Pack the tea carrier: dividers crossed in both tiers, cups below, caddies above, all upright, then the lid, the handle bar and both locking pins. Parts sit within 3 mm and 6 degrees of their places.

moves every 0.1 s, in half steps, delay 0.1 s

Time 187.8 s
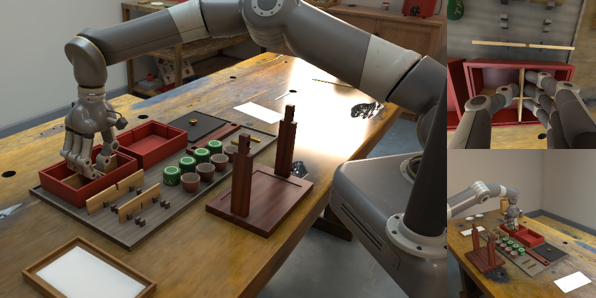C528 R427630460494599491445489417011t500482676i530516678m500516678r470516678e525535453

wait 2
R500490500
R500480500
R502464500500504500500
R502454500500508500500t500495500i500505500m500504500r500505500
R500458502500514500500t500487500i500513500m500513500r500513500
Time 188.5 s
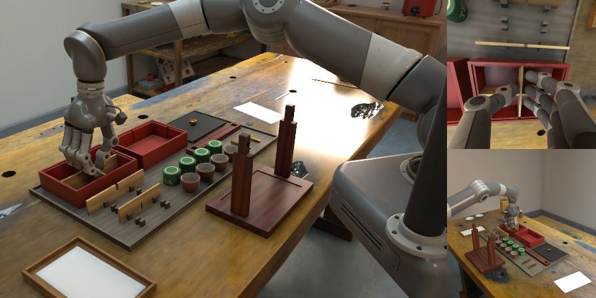C528 R427625460494599491444489418011t500482676i530516678m500516678r470516678e526533452

R500470502502524498500t500479500i500521500m500521500r500521500
R500486504502534498500t500474500i500524500m500524500r500524500
R500494504502540498500t500471500i500527500m500527500r500527500
R500498504502542498500t500470500i500528500m500528500r500528500
R498500502502542498500t500471500i500529500m500529500r500529500
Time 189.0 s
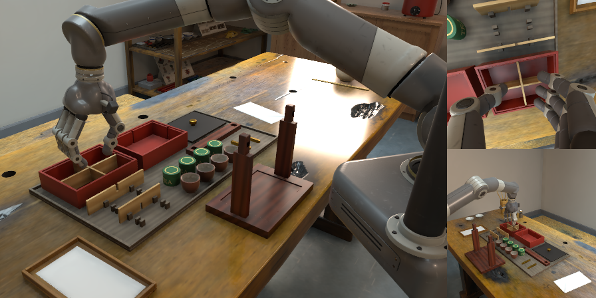C528 R427618462493600495422491438070t500452676i530546678m500546678r470547678e527528450

R498500504500544496500t500469500i500524500m500528500r500524500
R500500506500544496500t500476500i500520500r500519500
R500500504502542498500i500515499m500515499r500515499
R500498504502542498500t500491499
R500498504500542498500
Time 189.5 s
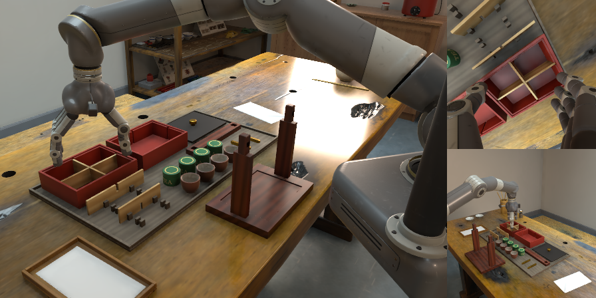C528 R426618463494600498404494472137t500418677i530578679m500579679r470578679e525528447

R500500506500544496500i500502500r500502500
R498500504500544496500
R498500504500542498500t500499500
R500500504500542498500
R500498506500542498500
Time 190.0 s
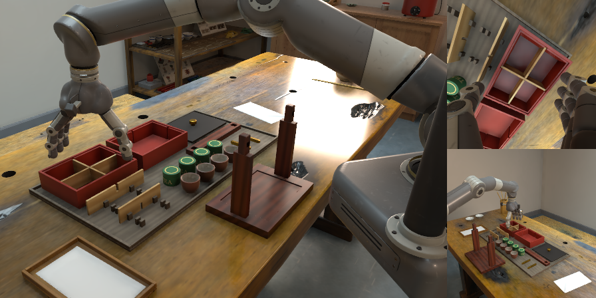C528 R426618464497600501402497518146t500414676i530583678m500583678r470583678e522529443

R498500506498542498500
R498500506498540498500
R500502504500532498500
R500506502500522498500
R500514502500514498500e500516506
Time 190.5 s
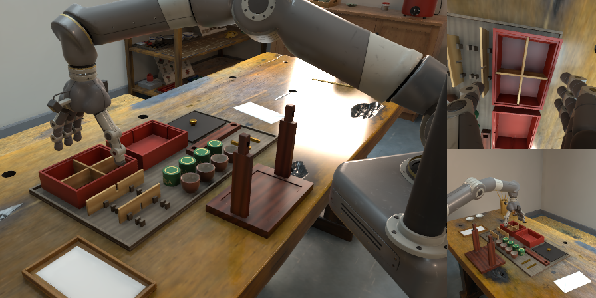C528 R425618465499600500414499550146t500414676i530583678m500583678r470583678e520532442

R500516502500506500500e499512510
R502510500e498502504
hold
R500500500500500500500
hold
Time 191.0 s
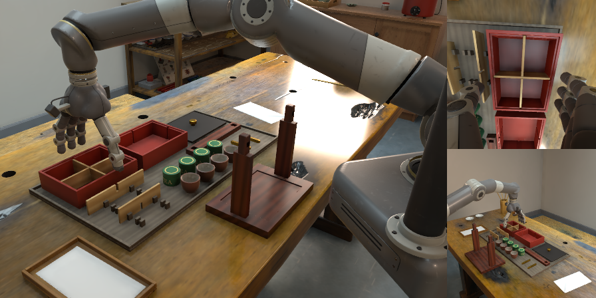C528 R426621465500600500417500556146t500414676i530583678m500583678r470583678e520534443

hold
R500508500
R500518500
R500528500
R502530500
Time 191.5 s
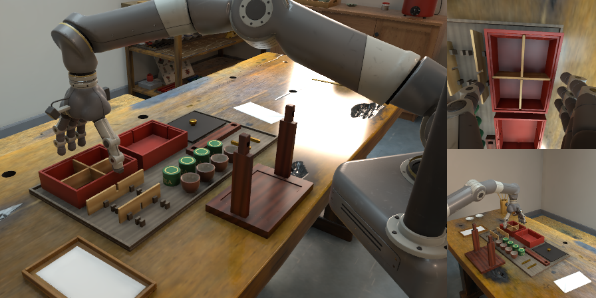C528 R425624465500600500417500556146t500414676i530583678m500583678r470583678e519536443

R502526500
R500520500
R500514500
R500510500
R500506500
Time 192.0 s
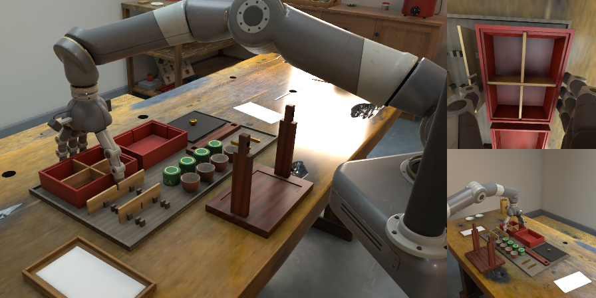C528 R425630466500600500417500556146t500414676i530583678m500583678r470583678e519538443

R500504500
hold
Rt500505500i500495500m500495500r500496500
R500500500r500495500
Rt500505500i500495500m500495500r500495500
Rt500503500i500495500m500495500r500495500
R502500498t500504502i500497501m500497501r500497501
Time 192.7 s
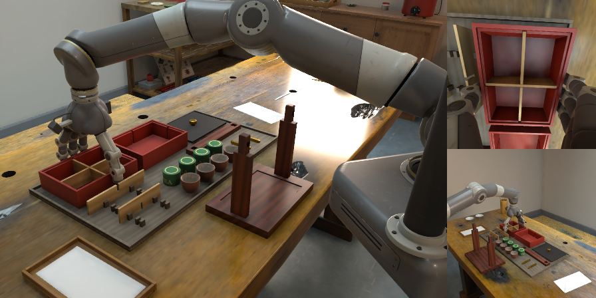C528 R425631466500600500417500556138t500418676i530579678m500579678r470579678e519538443

Rt500518504i500491502m500490502r500491502
Rt500533505i500484503m500484503r500484503
Rt500537504i500481503m500481503r500481503
Rt500538503i500479503m500479503r500479503
hold
Rm500478503
Ri500478503
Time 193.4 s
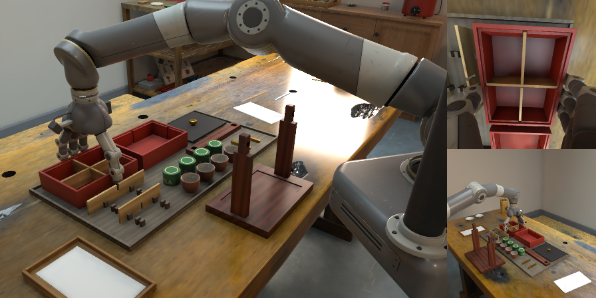C528 R426631465500600500417500556134t500421677i530578678m500578678r470578678e519538443

hold
R500498502
R500482500
R502462500
R514438495
R531424488500502500500
R549428484
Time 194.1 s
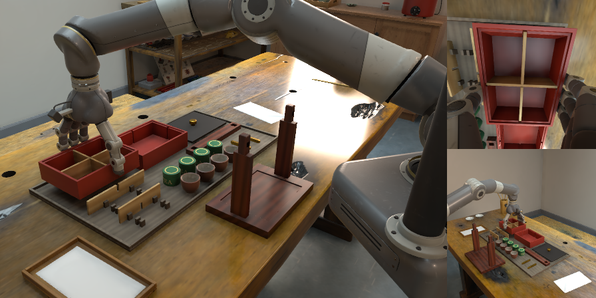C528 R428622465500600500417500556134t500421677i530577678m500578678r470578678e521533443

R563444483500502500500
R577462488
R583476496498498500500
R586490504498494500500e565440519
R585500512498492498500
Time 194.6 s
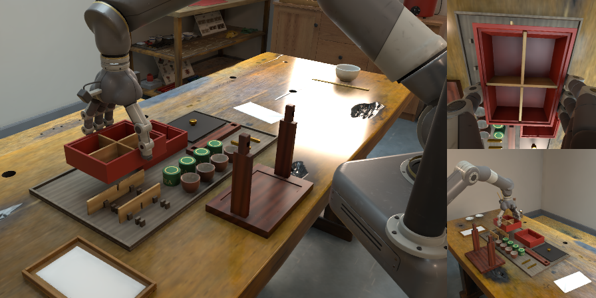C528 R450611462499600501417499555134t500421677i530577678m500578678r470578678e541505446

R585506514498490498500
R583506514498488498500
R585508516500490498500
R585508516500490500500
R585508516498492500500
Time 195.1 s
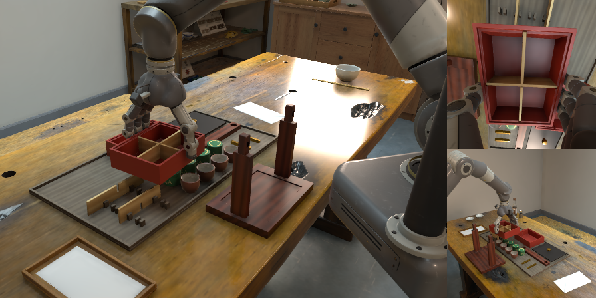C528 R473613466499600501411499546134t500421677i530577678m500578678r470578678e557493448

R585508516498496498500
R585508514500502498500
R585508512500508498500t500536503r500478503
R587508512498512498500
R581508514498514500500
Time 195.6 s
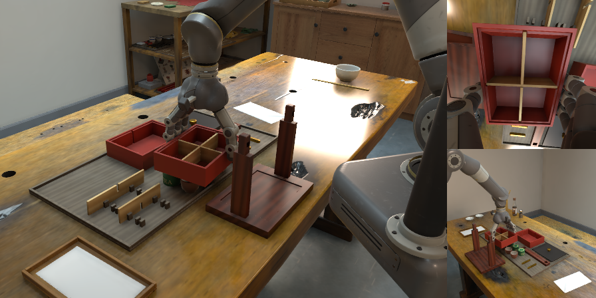C528 R495616470500600500412500548134t500420677i530577678m500578678r470578678e568487446

R565506511500514500500
R546504505500510498500
R522502502
hold
R500498500
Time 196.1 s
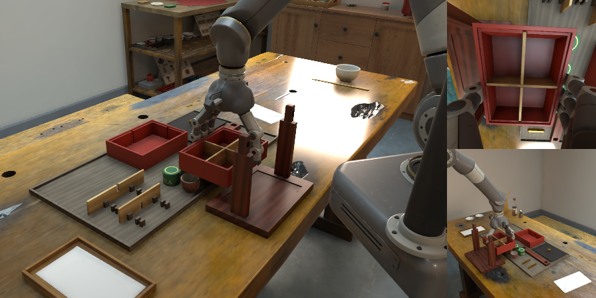C528 R508617472500600500417500555134t500420677i530577678m500578678r470578678e576482443

hold
R502498498
R515498491500502500500
R530498480
R542498471
R553498466
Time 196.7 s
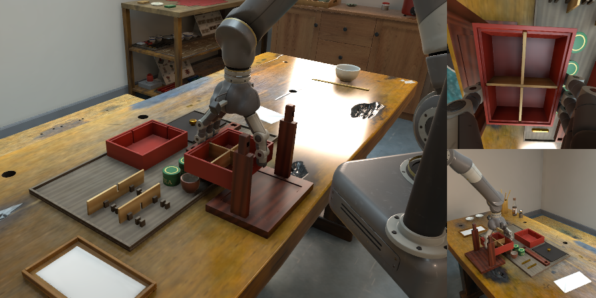C528 R512617469500600500417500556134t500420677i530577678m500578678r470578678e578481441

R559498462
R559500460
R555506464
R549514467
R534524476
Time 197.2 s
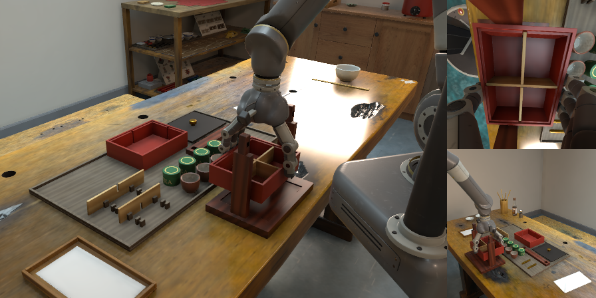C528 R528619459500600501417499556134t500420677i530577678m500578678r470578678e585475430

R519532487
R506534496e490512533
R502530498e488514533
R502520498e488510521
R500512498t500526503i500483503m500483503r500483503e493506510
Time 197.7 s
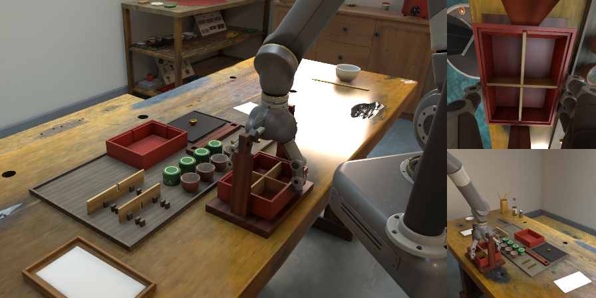C528 R532628456500600500417500556134t500420677i530577678m500578678r470578678e583477435

R500506500t500509502i500494501m500494501r500494501e498504504
Rt500499500i500501500m500501500r500501500e498502502
Rt500498500i500502500m500502500r500502500
Rt500497500i500503500m500503500r500503500
Rt500497500i500504500m500504500r500504500
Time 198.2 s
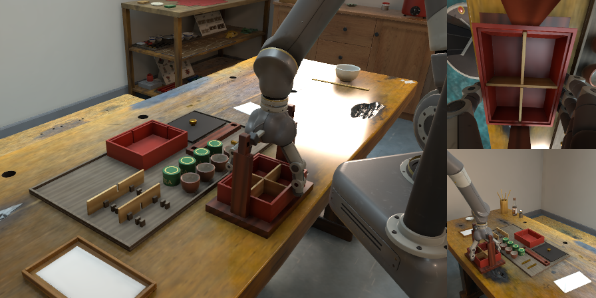C528 R531628456500600500417500556139t500417676i530580678m500580678r470580678e583477436

Rt500492500i500509500m500509500r500508500
Ri500507500m500507500
hold
hold
hold
hold
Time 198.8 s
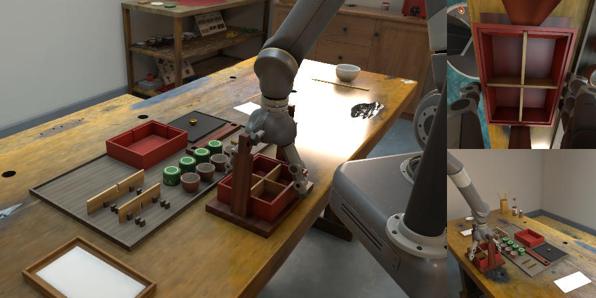C528 R531629456500600500417500556152t500409676i530589678m500589678r470589678e583477436

R500492500
R500482500
R498464500
R492452501
R476452502500498500500
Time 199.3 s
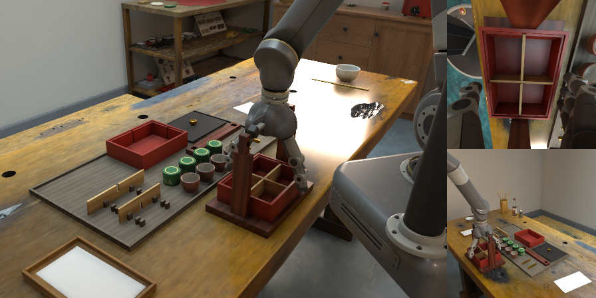C528 R531623456500600500417500556152t500409676i530589678m500589678r470589678e585476432

R456462503500496500500t500503499i500495500m500495500r500495500
R438480503500494502500t500511499i500487500m500487500r500487500
R426496503500494502500t500511499m500487500r500488500
R422502502502494502500t500510500i500488500m500488500r500488500
R420502500502494502500t500508500i500488500m500488500r500488500
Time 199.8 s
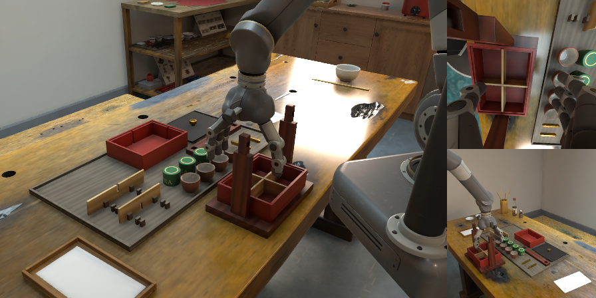C528 R516616457499600501415499552133t500419676i530576678m500576678r470576678e583476432

R422500496502492502500t500507500i500488500m500488500r500488500
R422500492502492504500t500507500i500488500m500488500r500488500
R423502488502494504500t500507500i500488500m500488500r500488500
R425502486502494502500t500508500i500488500m500488500r500488500
R423502484500492502500t500509500i500488500m500488500r500488500
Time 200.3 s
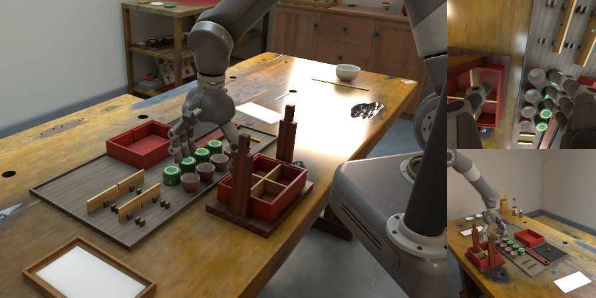C528 R494617455498600502412497547106t500429676i530559678m500558678r470559678e570482439

R423500484500492504500t500510500i500488500m500488500r500488500
R425502484502494504500t500511500i500488500m500488500r500488500
R425502482502496502500t500511500i500488500m500488500r500488500
R423504484502498502500t500511500i500488500m500488500r500488500
R423506484502502504500t500511500i500488500m500488500r500488500
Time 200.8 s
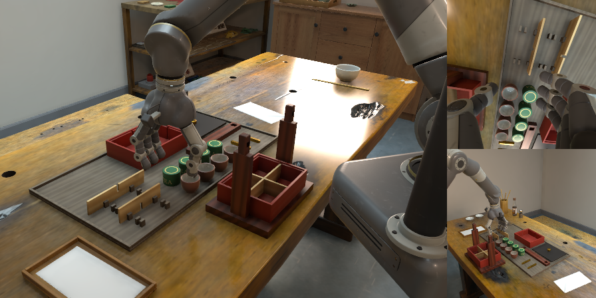C528 R472617450496600502409496541075t500442676i530541678m500541678r470541678e557490442

R423506482502506504500t500511500i500488500m500488500r500488500
R425506482500512504500t500511500i500488500m500488500r500488500
R425508484502514504500t500512500i500488500m500488500r500488500e450540496
R427510487502514504500t500512500i500488500m500488500r500488500
R437514487502514504500t500513500i500495500m500495500r500495500
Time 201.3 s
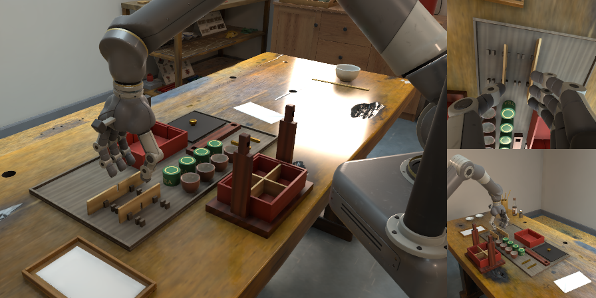C528 R450619446494600504413493550042t500458676i530524678m500523678r470524678e542501441

R451514490502512502500t500513500i500495500m500495500r500494500
R472516494t500513499i500496500m500496500
R490516497500502502500t500514500
R498510500t500503500i500499500m500499500
Rt500508497i500495498m500495498r500495498
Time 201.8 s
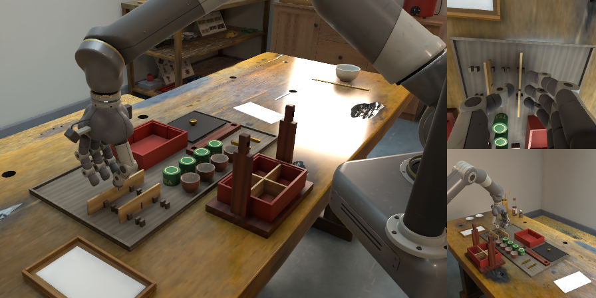C528 R441624444494600504417492556017t500476676i530516678m500516678r470516678e533509439

Rt500504500i500499500m500499500r500499500
Rt500509498i500496499m500496499r500496499
Rt500517493i500492497m500492497r500492497
R502498502t500502500i500501500m500502500r500502500
R506490506t500498502i500504501m500504501r500504501
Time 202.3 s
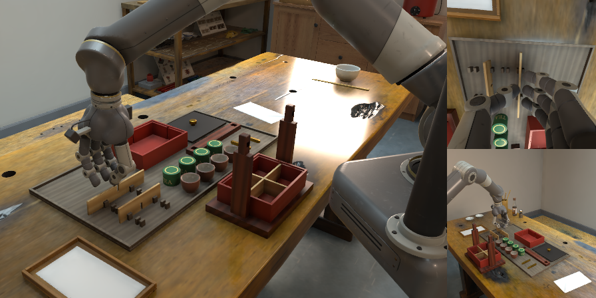C528 R441624444493600504417492556000t500489672i530510676m500510676r470510676e534509440

R511486513
R513498515
R509512511
R504510506
R502502502
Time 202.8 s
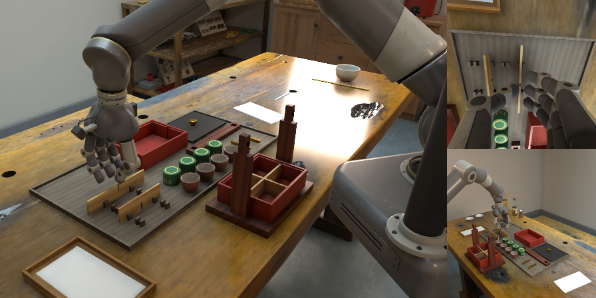C528 R443624447493600504417492556009t500483676i530515678m500515678r470515678e535508441

hold
hold
R500510500
R500518500
R500528500
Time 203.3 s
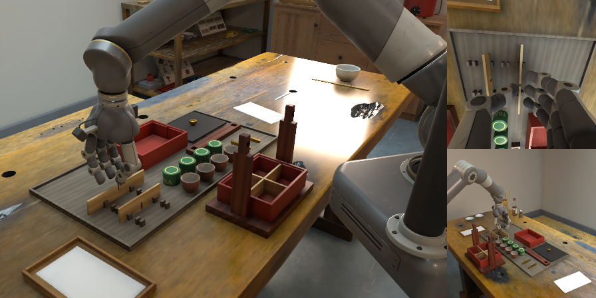C528 R444625447493600504417492556009t500483676i530515678m500515678r470515678e535508441

R500532500
R500528500
R502520498
R502512498
R500506500
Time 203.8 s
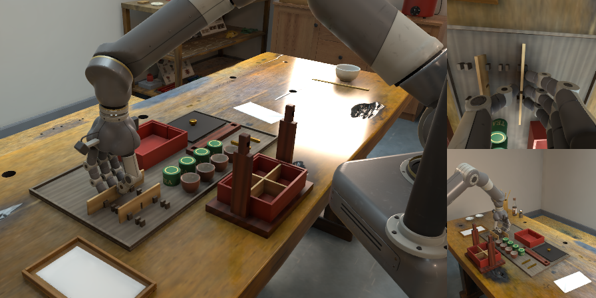C528 R444632447493600504417492556009t500483676i530515678m500515678r470515678e533512442

R500504500
hold
hold
Rt500504500i500497500m500497500r500496500
Rt500505500i500496500m500496500
Rt500505500i500496500m500496500r500495500
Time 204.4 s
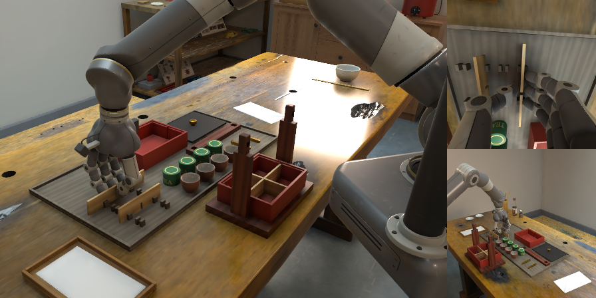C528 R444633447493600504417492556007t500484676i530514678m500514678r470514678e532512442

Rt500505500i500496500m500496500r500499500
Rt500501500i500499500m500501500
Rt500511495i500494498m500495498r500493498
Rt500522488i500488494m500488494r500487494
Rt500529482i500483492m500483492r500482492
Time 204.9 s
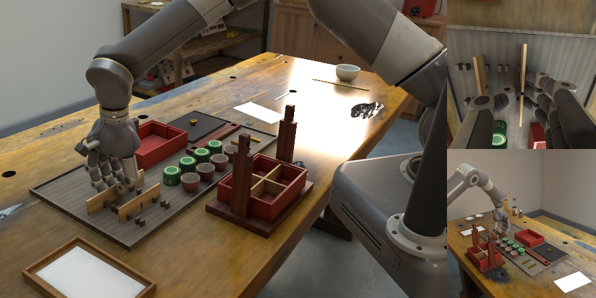C528 R444633447493600505417492556001t500488676i530513678m500512678r470513678e532512442

Rt500527484
Rt500527484i500483492m500483493r500482492
hold
hold
R500480500
R500458502
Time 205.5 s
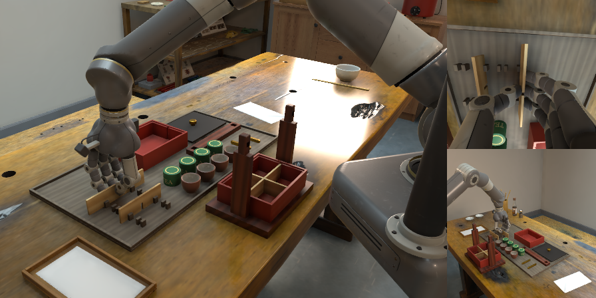C528 R444633447493600505417492556000t500490674i530512677m500511677r470512678e532512442

R501436512
R504428528
R506442555
R508466575498500502500
R508486587496500502500
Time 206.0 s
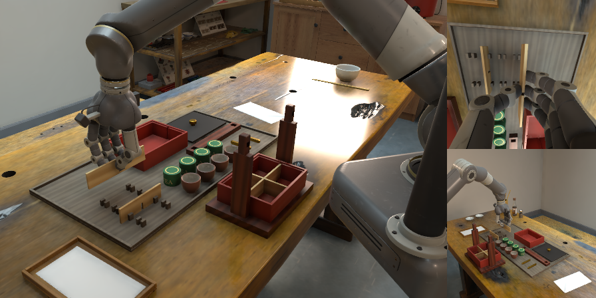C528 R445617456493600504417491556000t500490674i530512677m500511677r470511678e539506444

R509496589
R509500589498500500500
R509500589498500502500
R509500591498500502500e511528543
R509500589
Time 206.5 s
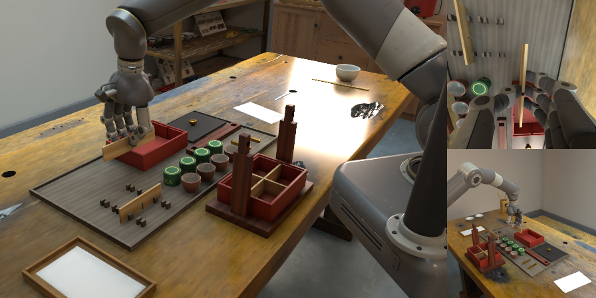C528 R447616480491600501417492556000t500490674i530512677m500511677r470511678e542512455

R507500589498500502500
R508502583
R507508563
R503512536
R501510516500500500500t500526485
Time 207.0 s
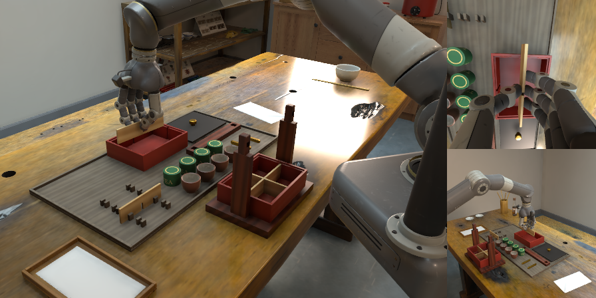C528 R449617500491600500417493556000t500490674i530512677m500511677r470511678e542519462

hold
hold
hold
R508498505502500504500
R513500509503500508500
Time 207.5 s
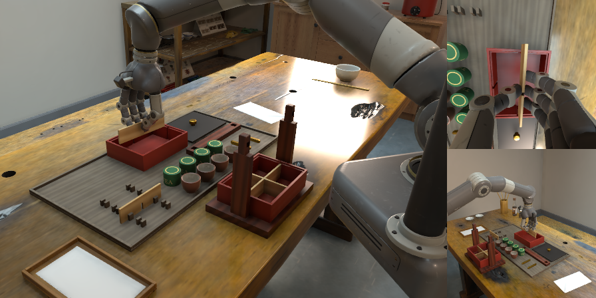C528 R449618502491600499417493556000t500490674i530512677m500511677r470511678e541521463

R517498509505500508500
R514498507506500506500
R508502505
R504506502500500502500
R500508500
